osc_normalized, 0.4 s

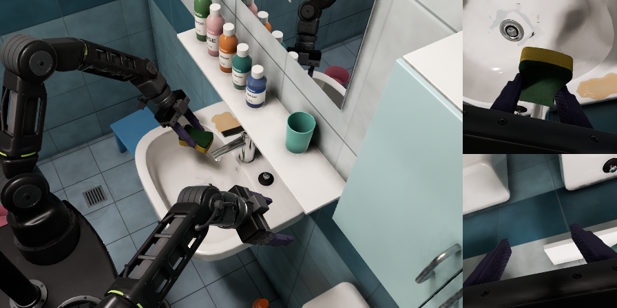R 535 -190 1111, 65 -5 -76, 9 100 1, 92. L 548 260 898, 36 -45 -81, 79 62 0, 48. Camera 212 -549 2028, 29 50 -81, 87 -48 1

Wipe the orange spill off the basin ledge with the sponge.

[-0.129, -0.239, -0.094, 0.011, 0.144, 0.012, -0.67, 0.201, 0.186, 0.006, -0.002, 0.002, 0.424, 0.16]
